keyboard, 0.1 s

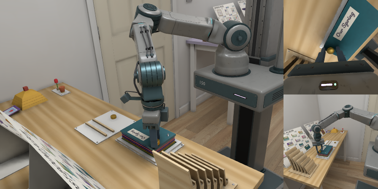R 4 451 636, 0 100 0, 21 0 98, 36. Base. Camera 515, -4 41 91, 100 9 0

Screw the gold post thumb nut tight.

> d1 q12
